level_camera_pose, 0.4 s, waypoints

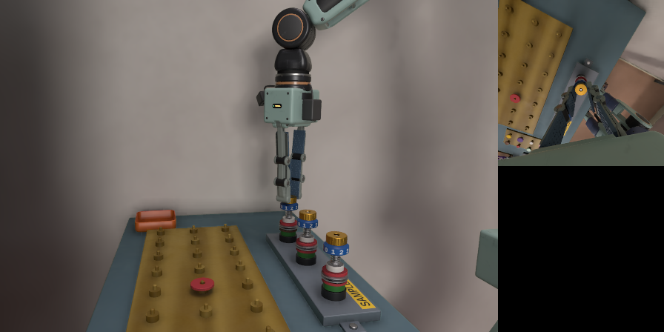R 78 157 679, 0 100 0, 62 0 78, 26. Base. Camera 1125, 0 17 99, 100 -1 0
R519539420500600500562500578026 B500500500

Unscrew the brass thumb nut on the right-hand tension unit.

R519539420500600500586500552036
